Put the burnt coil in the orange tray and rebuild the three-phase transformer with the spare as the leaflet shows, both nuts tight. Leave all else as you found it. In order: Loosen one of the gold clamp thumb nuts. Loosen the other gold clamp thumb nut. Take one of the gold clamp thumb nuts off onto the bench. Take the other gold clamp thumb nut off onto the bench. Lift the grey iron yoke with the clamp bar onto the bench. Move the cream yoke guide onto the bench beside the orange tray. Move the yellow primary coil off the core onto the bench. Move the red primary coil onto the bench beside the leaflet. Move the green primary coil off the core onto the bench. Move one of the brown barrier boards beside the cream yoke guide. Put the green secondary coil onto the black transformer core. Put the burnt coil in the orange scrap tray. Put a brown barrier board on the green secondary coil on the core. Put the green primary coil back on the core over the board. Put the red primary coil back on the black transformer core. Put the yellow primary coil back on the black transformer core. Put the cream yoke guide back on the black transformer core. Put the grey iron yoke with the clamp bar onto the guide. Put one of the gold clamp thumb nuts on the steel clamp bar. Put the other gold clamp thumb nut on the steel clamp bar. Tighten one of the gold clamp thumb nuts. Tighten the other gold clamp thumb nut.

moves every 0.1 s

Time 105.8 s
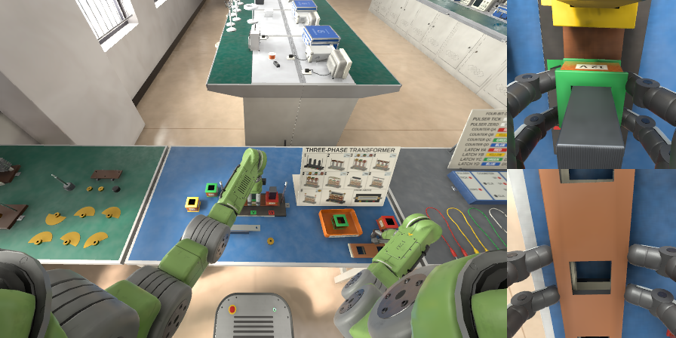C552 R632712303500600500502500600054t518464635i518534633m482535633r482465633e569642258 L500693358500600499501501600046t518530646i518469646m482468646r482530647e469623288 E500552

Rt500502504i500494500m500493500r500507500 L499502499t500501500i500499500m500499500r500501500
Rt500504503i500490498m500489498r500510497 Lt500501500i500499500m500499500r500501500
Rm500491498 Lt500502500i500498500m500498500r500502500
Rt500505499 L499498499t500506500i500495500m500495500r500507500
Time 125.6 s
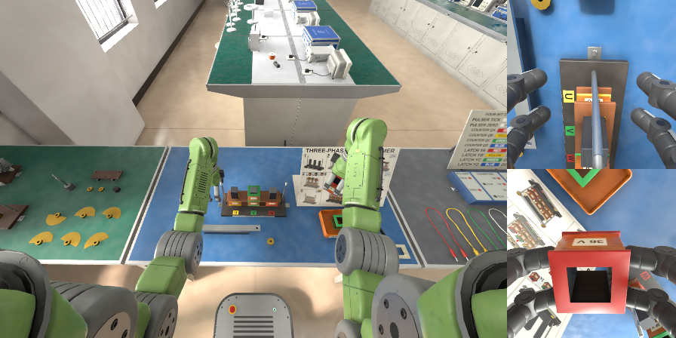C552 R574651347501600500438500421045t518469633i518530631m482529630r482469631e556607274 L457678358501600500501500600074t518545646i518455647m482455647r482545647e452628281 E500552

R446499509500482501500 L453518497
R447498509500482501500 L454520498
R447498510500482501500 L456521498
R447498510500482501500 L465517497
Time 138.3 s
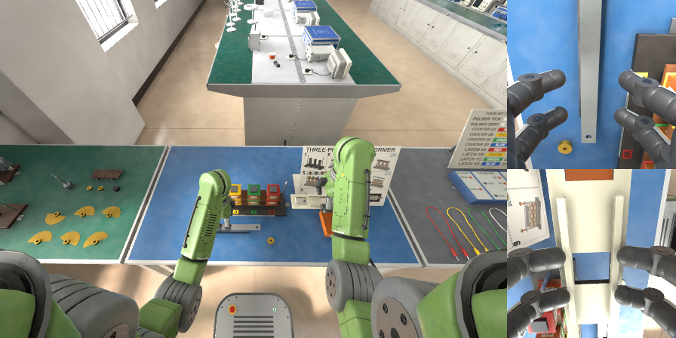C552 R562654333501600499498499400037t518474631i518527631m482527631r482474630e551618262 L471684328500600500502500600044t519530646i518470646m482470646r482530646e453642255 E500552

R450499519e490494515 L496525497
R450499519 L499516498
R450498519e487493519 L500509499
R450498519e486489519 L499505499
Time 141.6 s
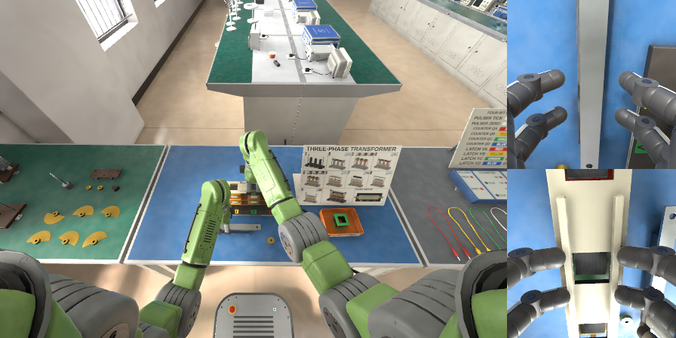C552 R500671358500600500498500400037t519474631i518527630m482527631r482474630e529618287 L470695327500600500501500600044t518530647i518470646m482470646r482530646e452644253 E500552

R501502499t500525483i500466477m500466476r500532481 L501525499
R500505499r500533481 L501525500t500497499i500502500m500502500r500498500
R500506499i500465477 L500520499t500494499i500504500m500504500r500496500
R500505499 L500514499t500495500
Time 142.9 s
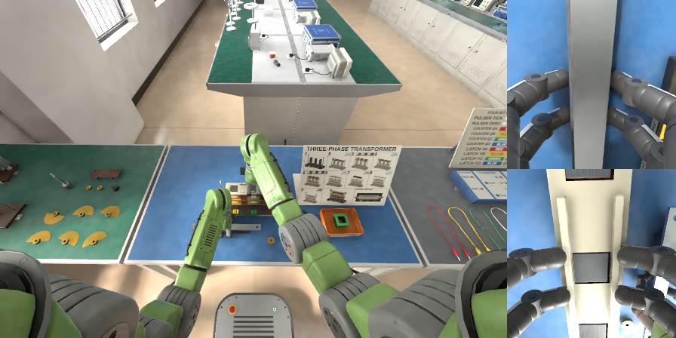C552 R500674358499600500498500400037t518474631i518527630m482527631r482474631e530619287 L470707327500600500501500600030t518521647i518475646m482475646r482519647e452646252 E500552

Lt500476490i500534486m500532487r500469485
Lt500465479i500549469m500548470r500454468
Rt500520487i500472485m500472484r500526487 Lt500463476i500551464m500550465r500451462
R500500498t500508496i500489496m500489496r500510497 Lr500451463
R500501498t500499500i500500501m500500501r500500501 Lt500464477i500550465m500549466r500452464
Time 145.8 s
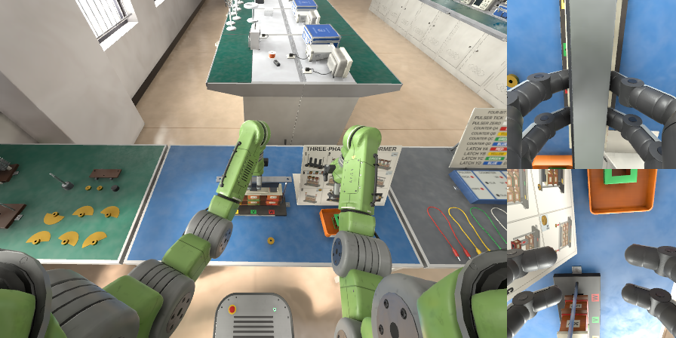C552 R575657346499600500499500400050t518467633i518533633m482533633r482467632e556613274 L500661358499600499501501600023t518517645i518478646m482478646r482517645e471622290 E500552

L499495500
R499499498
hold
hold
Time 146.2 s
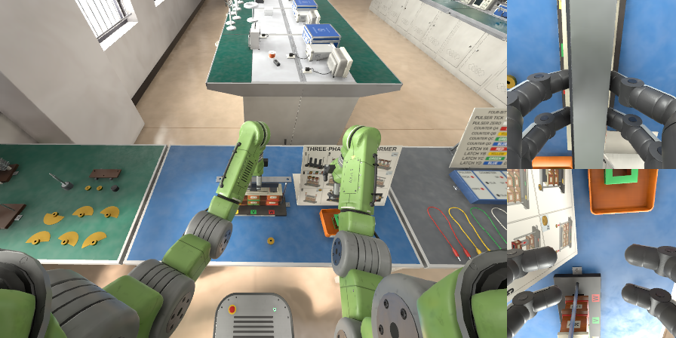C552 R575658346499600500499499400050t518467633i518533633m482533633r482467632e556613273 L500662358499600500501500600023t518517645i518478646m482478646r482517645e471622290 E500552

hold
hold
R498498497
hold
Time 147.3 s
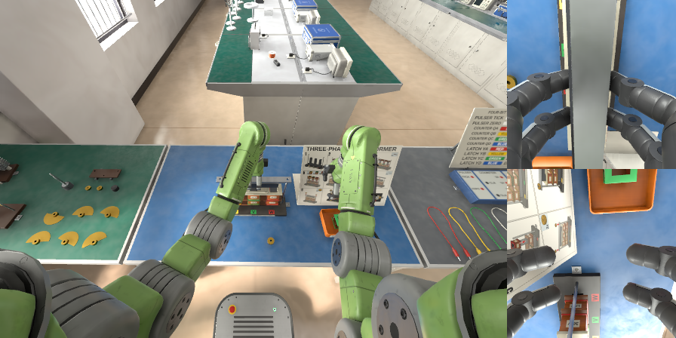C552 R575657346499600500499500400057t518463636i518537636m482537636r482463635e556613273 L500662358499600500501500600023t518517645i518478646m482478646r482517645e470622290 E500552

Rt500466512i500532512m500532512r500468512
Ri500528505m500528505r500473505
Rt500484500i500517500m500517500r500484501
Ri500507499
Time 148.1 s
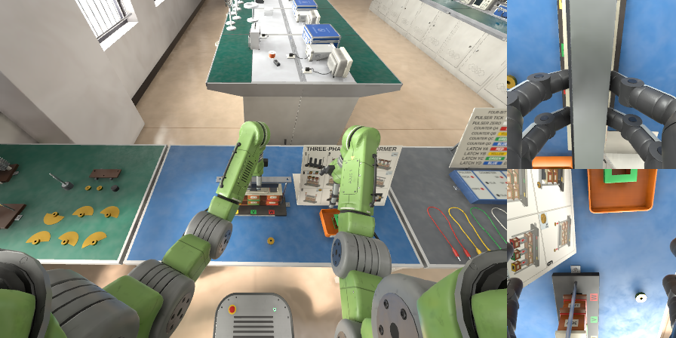C552 R573657345499600499503499400126t518428647i518573647m482573647r482428647e555613272 L500662358499600500501500600023t518517645i518478646m482478646r482517645e470622290 E500552

R476498484501479500500t500511500i500488500m500488500r500511500
R473498482501475500500t500508499i500489499m500489499r500510499
R471499481500474500500t500505500i500489500m500489500r500510500e491502485
R471500481499473500500t500504500i500488500m500488500r500510500e492505487
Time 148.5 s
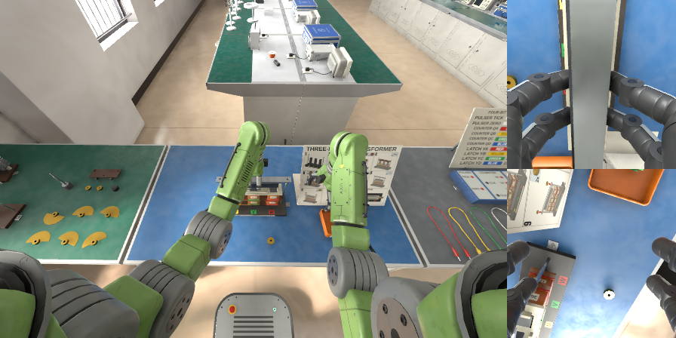C552 R563657339500600500537500407099t518442647i518557646m482557646r482442647e551613264 L500662358499600500501500600023t518517645i518478646m482478646r482517645e471622290 E500552

R472502482499473500500t500505500i500487500m500488500r500511500e493507487 L500495498500500499500
R472505482500474500500t500507500i500488500m500488500r500511500e493507486 L499496498e500498503
R472510481500474500500t500508500i500488500m500488500r500511500 L499496498500501500500
R471515481500474500500t500508500i500488500m500488500r500511500 L499495498
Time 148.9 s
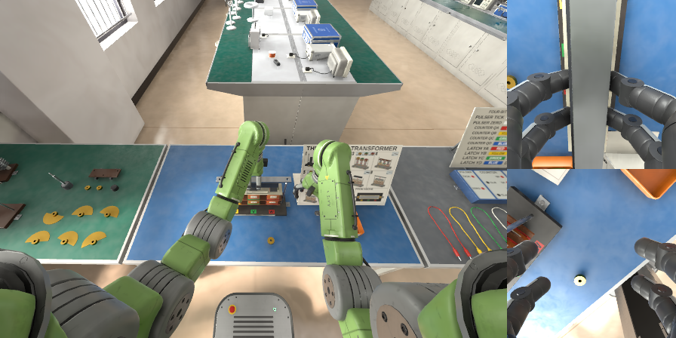C552 R550659332500600500571500430077t518449647i518542647m482543647r482455647e548616256 L500662358500600500501500600023t518517645i518478646m482478646r482517645e470622290 E500552

R471520481500474501500t500508500i500488500m500488500r500511500 L500495497
R472523481500473501500t500509500i500488500m500488500r500512500 L500495498
R472527481500473500500t500509500i500495500m500494500r500512500 L500496499
R472530482500474500500t500511500i500495500m500495500r500506500 L499496499
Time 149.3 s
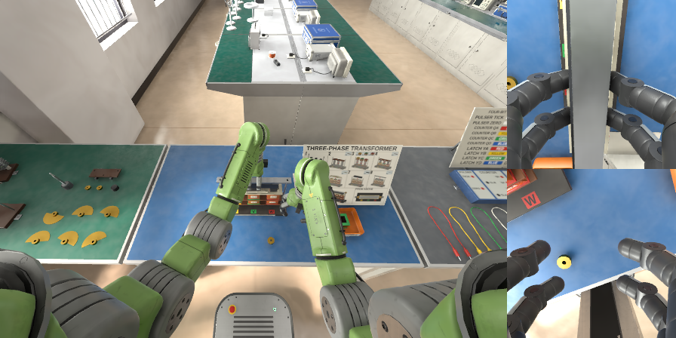C552 R538670325501600500593499464054t518460647i518530647m482530647r482468647e547620249 L500663358500600500502500600023t518517645i518478646m482478646r482517645e470623290 E500552

R472533482500474501500t500512500i500496500m500496500r500506500 L499497499
R472535481500474501500t500505500i500499500m500498500r500502500 L500498498
R473536482501475501500t500510497i500483495m500482495r500519494
R475534483501477501500t500503500i500499500m500499500r500501500 L500494498
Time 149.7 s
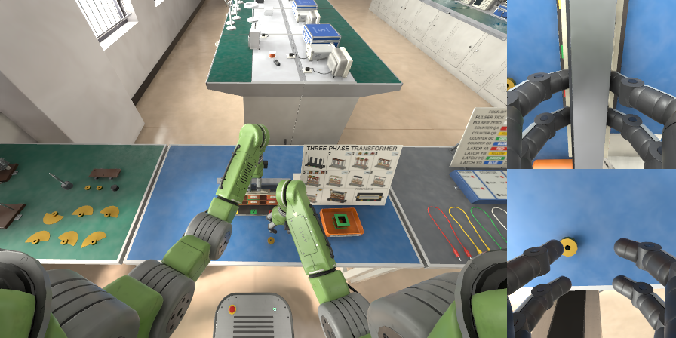C552 R526685318501600499600500503038t518470646i518525646m482524646r482476646e547625243 L500664358500600500502500600023t518517645i518478646m482478646r482517645e470623290 E500552

R481528486500482501500t500509498i500490497m500490497r500510497
R486521490500487501500t500500501i500507502m500508502r500492502
R491514494501492501500
R494508495501495500500m500507502
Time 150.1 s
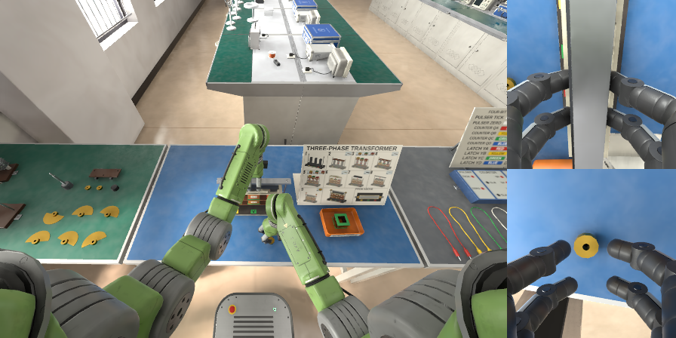C552 R519695314500600499597500524032t518475646i518523646m482523646r482477646e548628242 L500664358500600500502500600023t518517645i518478646m482478646r482517645e470623290 E500552

R496504496501497500500
R498502497500498501500
hold
R499500498
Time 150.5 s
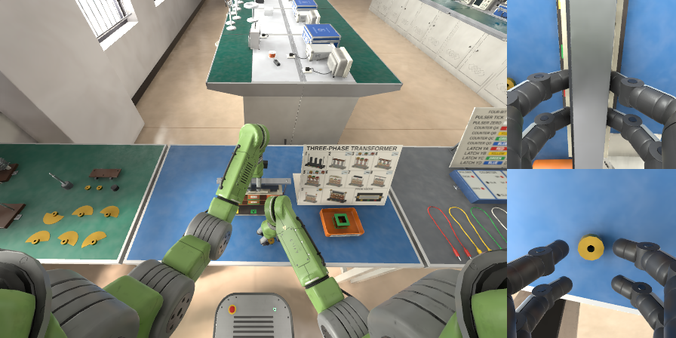C552 R518697313500600499596501527035t518474646i518526646m482526647r482474646e548629242 L500664358500600500502500600023t518517645i518478646m482478646r482517645e470623290 E500552

hold
R500499498
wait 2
L499493498
R500499499
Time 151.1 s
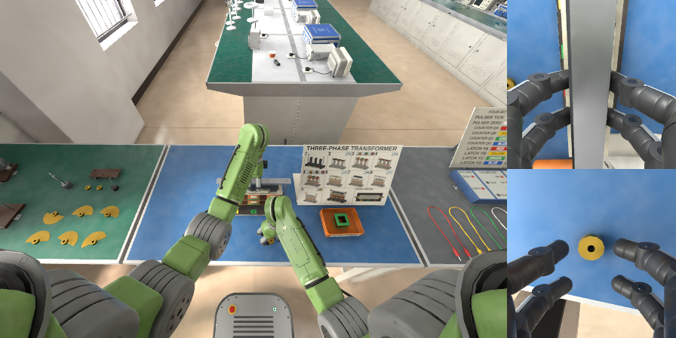C552 R518697313500600499596501527035t518474646i518526646m482526647r482474646e548629242 L500664358500600500502500600023t518517645i518478646m482478646r482517645e470623290 E500552

hold
L500493498
hold
R500499498
L499494499
L499496500
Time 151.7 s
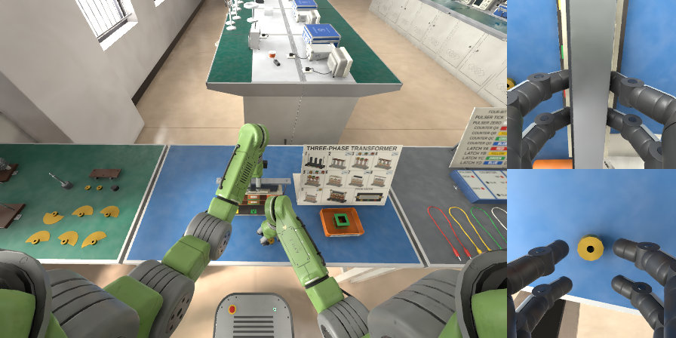C552 R518697314500600499596501527035t518474646i518526646m482526647r482474646e548629242 L500664358500600500502500600023t518517645i518478646m482478646r482517645e470623290 E500552

L500497500
L502497497
L502496496
L500496498
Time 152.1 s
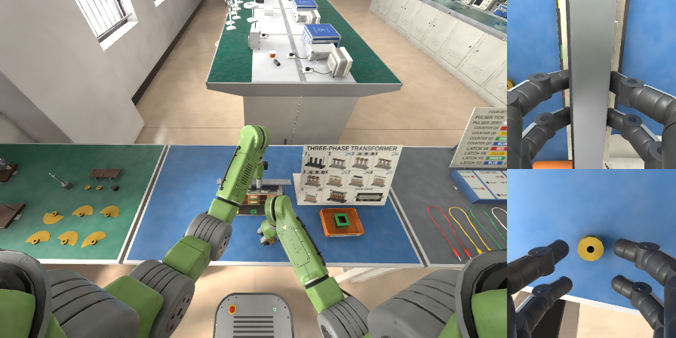C552 R519697313500600499596501527035t518474646i518526646m482526647r482474646e548629242 L500666358500600500502500600023t518517645i518478646m482478646r482517645e470624289 E500552

L499497499
L499499499
L499500499
L499498499
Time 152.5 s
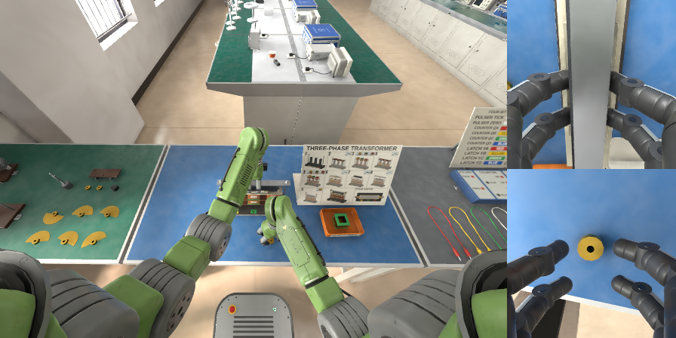C552 R519697313500600499596501527035t518474646i518526646m482526647r482474646e548629242 L500668358500600500502500600023t518517645i518478646m482478646r482517645e470625289 E500552

L500496498
L500495498
hold
hold
hold
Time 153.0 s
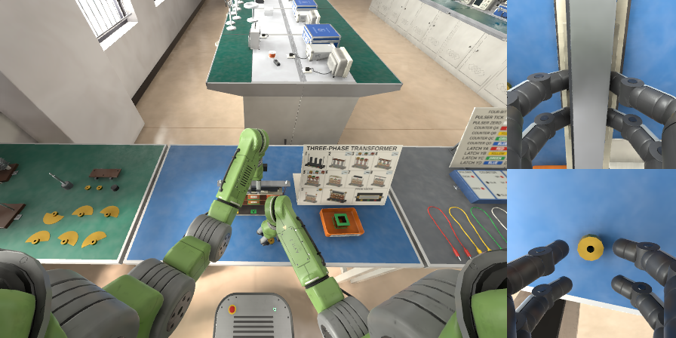C552 R519697314500600499596501527035t518474646i518526646m482526647r482474646e548629242 L500669358500600500502500600023t518517645i518478646m482478646r482517645e470625289 E500552

R500510498501500499500 L500500499t500480491i500530487m500529487r500472486
R499520498t500502500i500498500m500497500r500502500 L500501499t500501500i500501500m500501500r500499500
R499521498t500505500i500496500m500495500r500505500 Li500499500m500499500r500501500
R500517500i500496500m500495500 L499499498t500501500i500499500m500499500r500501500
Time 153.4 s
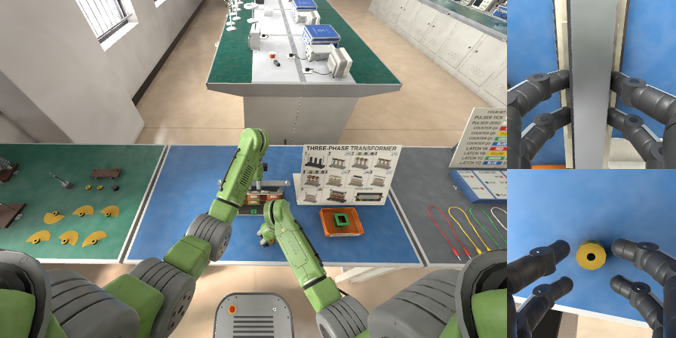C552 R518704314501600500596499527032t518476646i518524646m482524647r482476646e547631243 L500669359500600500502500600027t518520646i518477646m482477646r482519646e470625291 E500552

R500513500t500505500i500496500m500495500r500505500 L499490498t500501500i500499500m500499500r500501500
R500508499t500505500i500496500m500495500r500505500 L498477496500499500500t500499500i500501500m500501500r500499500
Rt500505500i500496500m500495500 L493466491500494500500t500502499i500498499m500498499r500502499
R499500498t500505500i500496500m500495500r500504500 L487464484499487500500
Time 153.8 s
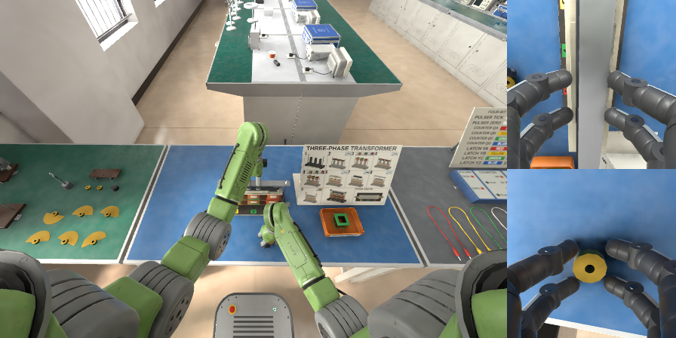C552 R518708314500600500596500527021t518483646i518519646m482518647r482481646e547632243 L499660357500600501498499600028t518520646i518476646m482476646r482520646e470622290 E500552

R499500498t500505500i500496500m500495500r500504500 L480476478499480500500t500504500i500499500m500499500r500505500
Rt500505500i500496500m500495500r500504500e500501501 L475491475499475500500t500504501e484490476
Rt500505500i500496500m500495500r500504500 L472500476499473500500i500500501m500500501
Rt500505500i500496500m500495500r500504500 L472503478499473500500t500502501r500502501
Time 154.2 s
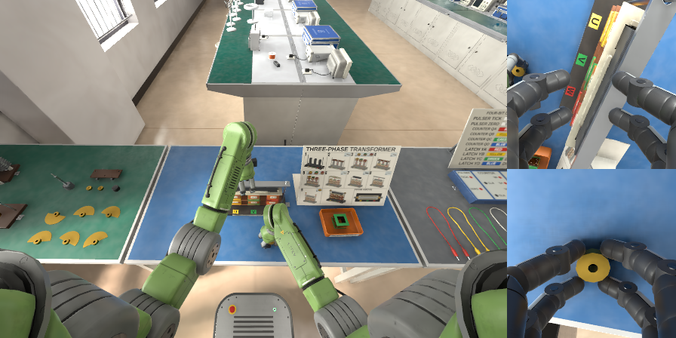C552 R518710314500600500596500527010t518488647i518515646m482513647r482486646e547634244 L489655349501600501464499593034t518525646i518474646m482474646r482524646e464621281 E500552

Rt500500501i500496500m500500501r500504500 L471509480498473501500
Rt500499500i500495500m500501500r500504500 L470513482498472501500
Ri500501500r500505500 L470518484499472501500
Ri500501500 L470521486499473500500
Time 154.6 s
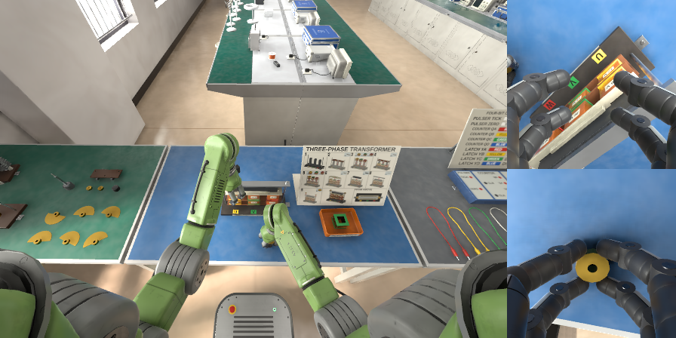C552 R518709314500600500596500527007t518489647i518512647m482512647r482490647e547634244 L477660341501600501429500571035t518526647i518474647m482474646r482526647e457626272 E500552

Rr500505500 L469524489499473500500
Rt500508497i500488496m500489496r500510496 L468527491499473501500
Rt500522488i500468482m500468482r500529481 L468530493500474501500
Rt500533477i500454464m500454464r500542463 L468532495500474500500
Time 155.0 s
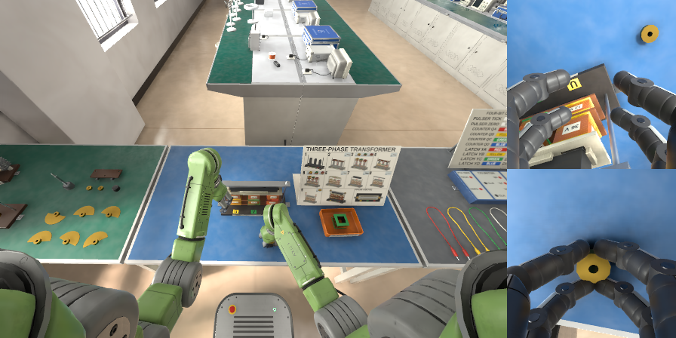C552 R519710314500600500596500527003t518491646i518510646m482509646r482495646e548634244 L465670338501600500409501542035t518526647i518474647m482474646r482526647e453636266 E500552

Rt500532476i500455461m500455461r500544459 L467533497500473500500
Rt498528479i500459465m500460465r500542462 L466535498500473501500
L467535500500475501500
L470534502500477500500
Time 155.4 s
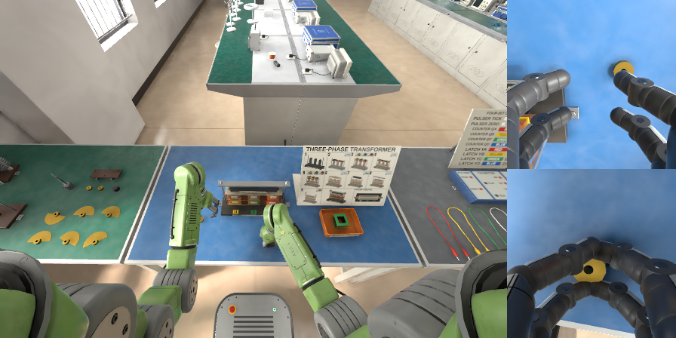C552 R519710314500600500596500527000t522501641i518504644m482503642r482497644e547634244 L448687337501600499400501498035t518526647i518474647m482474646r482526647e449643263 E500552

Ri500458461 L476528503501481500500
Rt496494506i500500502m500502504r500499503 L482520502501486501500
L489512501501492501500
L494508500501495501500
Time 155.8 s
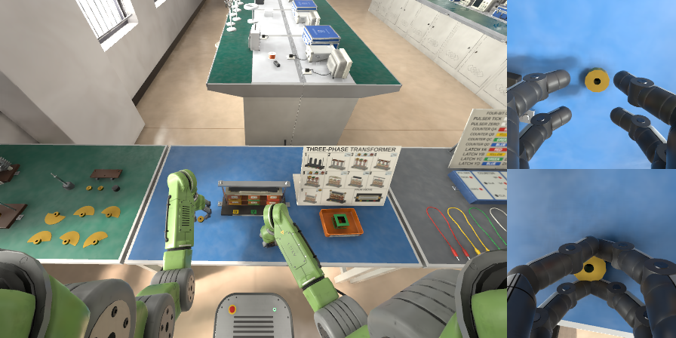C552 R519709314500600500596500527000t522499644i518508648m482503645r482496646e548634244 L440697339501600500403501476035t518526647i518474647m482474646r482526647e448645263 E500552

Rt496506497i500479489m500486492r500517491 L496505500500497500500
Rt497521486i500459471m500466475r500537473 L497503500500498500500
Rt497532474i500447451m500454457r500548454
Rt498530476i500451453m500455458
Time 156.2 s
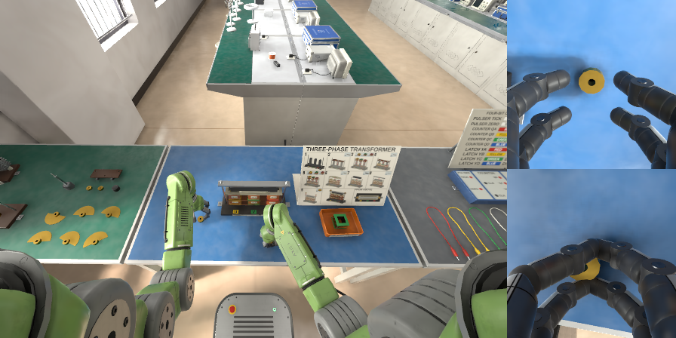C552 R519709314500600500596500527000t520502642i518506647m482502644r482496646e548634244 L438699339501600500404500473035t518526647i518474647m482474646r482526647e447645263 E500552

Rt498528478
Rm500456459
Ri500450453
hold
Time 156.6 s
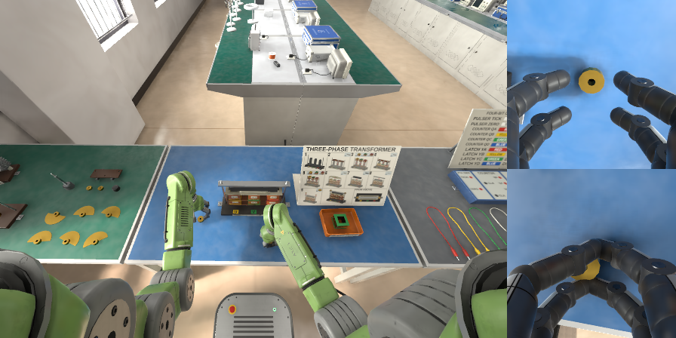C552 R519709314500600500596500527000t520502642i518506647m482502644r482495647e548634244 L439699339500600500404500473035t518526647i518474647m482474646r482526647e447645263 E500552

L501500500
Rt498527479 L501500501
hold
Ri500449452
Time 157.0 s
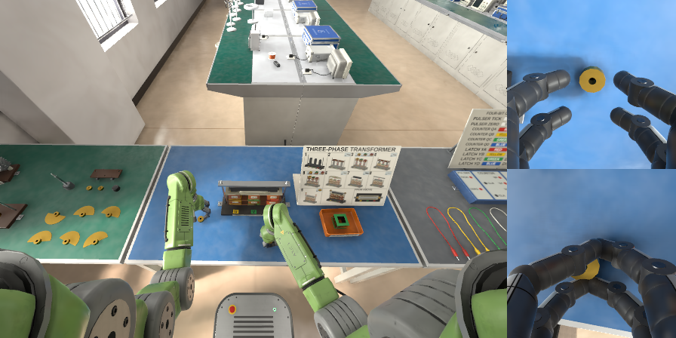C552 R519709314500600500596500527000t520502641i518507648m482502644r482494647e548634244 L439699339500600500404500473035t518526647i518474647m482474646r482526647e447645263 E500552

Rr500550453
hold
Rt498522483i500453458m500460465r500546459
Rt499502496i500475482m500482487r500523483
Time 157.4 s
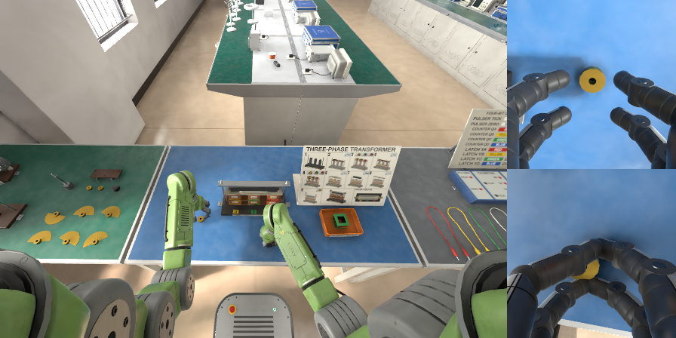C552 R519709314500600500596500527000t520502641i518507648m482502644r482494647e548634244 L439699339500600500404500473035t518526647i518474647m482474646r482526647e447645263 E500552

Rt499477504i500509497m500515501r500489498
Rt499469506i500523499m500527503r500476500
Rt499472506r500477501
Rt499478504m500518502r500480501
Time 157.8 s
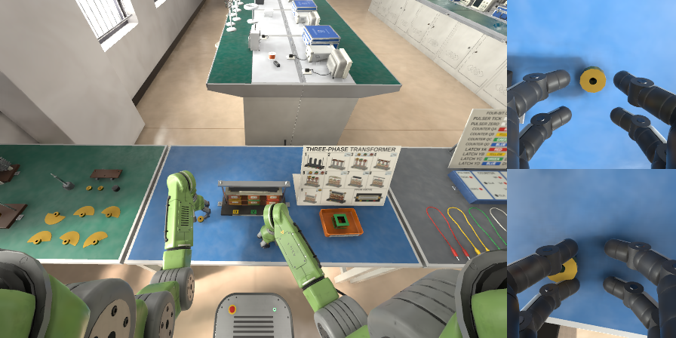C552 R519709314500600500596500527030t520477646i518523646m482523647r482477647e547634244 L439699339500600500404500473035t518526647i518474647m482474646r482526647e447645263 E500552

Rt498487501r500488500
Rt498490501r500492500
Rr500495500
Rt499502500i500495499m500495499r500505499
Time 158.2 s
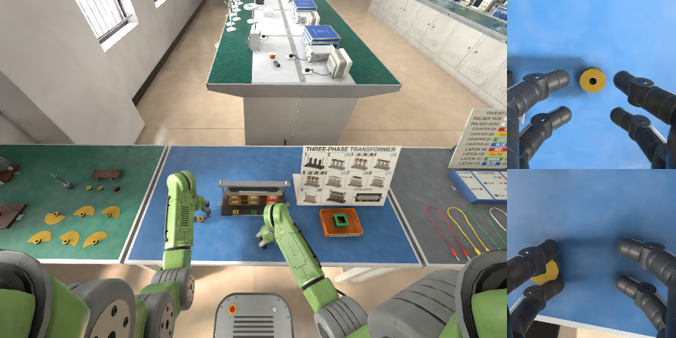C552 R519709314500600500596500527048t519466646i518530647m482530647r482466646e548634244 L439699339500600500404500473035t518526647i518474647m482474646r482526647e447645263 E500552

Rt499510498i500488497m500488497r500514497
Rt499515497i500482495m500483495r500520496
Ri500487496
Rt500505500i500497500m500497500r500506500
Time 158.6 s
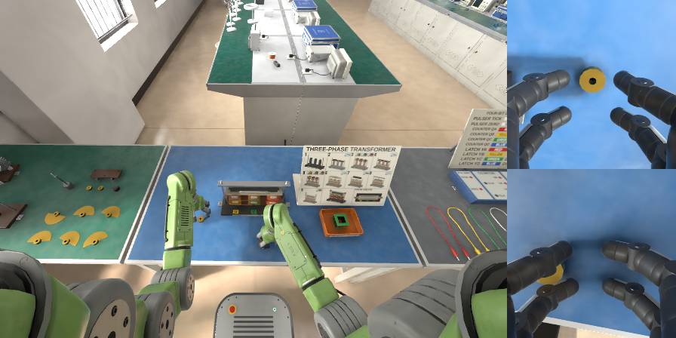C552 R519710314500600500596500527020t518479644i518515643m482515642r482483643e548634244 L439699339500600500404500473035t518526647i518474647m482474646r482526647e447645263 E500552

Rt500491503i500515504m500515504r500487504
Ri500516504r500486504
hold
Rr500494501
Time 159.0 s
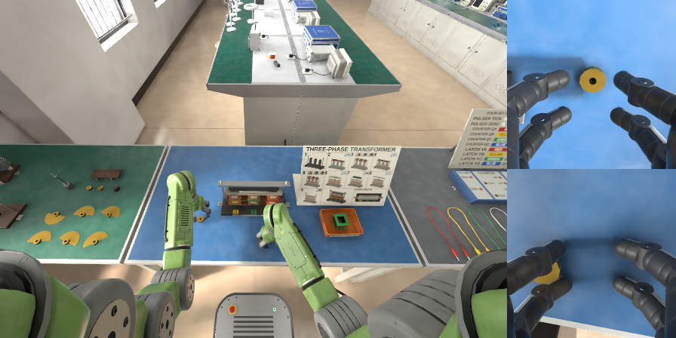C552 R519710314500600500596500527041t518471647i518528646m482528646r482473646e547634244 L439699339500600500404500473035t518526647i518474647m482474646r482526647e447645263 E500552

Rr500495500
R500501500
Rr500496500
hold
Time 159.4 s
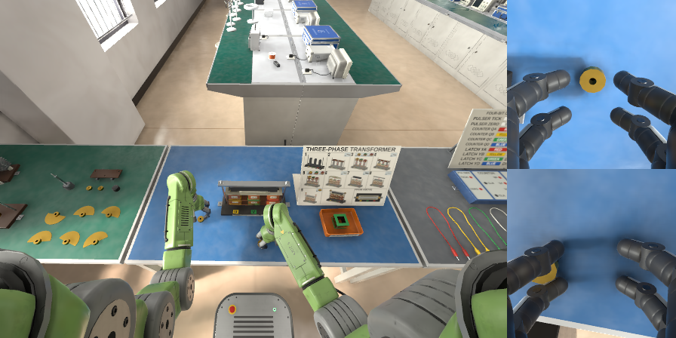C552 R519710314500600500596500527043t518470647i518529646m482530646r482469646e547634244 L439699339500600500404500473035t518526647i518474647m482474646r482526647e447645263 E500552

Rr500498501
hold
Rt500501499i500499500m500499500r500501500
R501497500t500503499i500496499m500496499r500503499
R501492499t500508498i500490498m500489498r500510498
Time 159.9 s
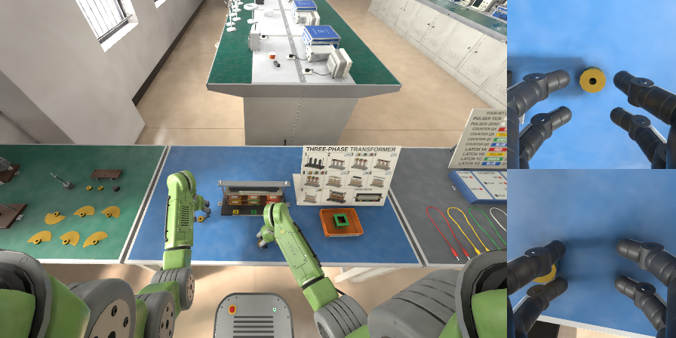C552 R519709314500600500596500527039t518472646i518527646m482528646r482471646e547634244 L439699339500600500404500473035t518526647i518474647m482474646r482526647e447645263 E500552

R500488499t500511497i500484496m500484496r500516496
R499487498t500508499i500489498m500489498r500512498
R493485496t500497502i500504502m500504502r500497502
R486483495i500510503m500510503r500492503
